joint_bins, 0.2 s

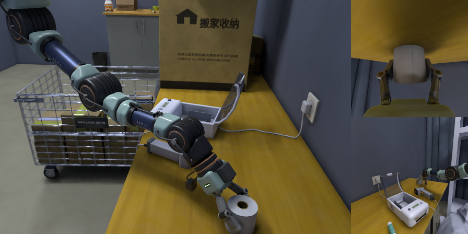R joints 32 58 32 -1 -43 1, 672 -422 32, 62 -40 -68, 54 84 0, 67. Torso joints 93. Base. Camera 550 -904 520, -7 89 -44, 100 8 1

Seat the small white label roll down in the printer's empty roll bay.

128 129 126 128 129 128 152 128 128 128 128
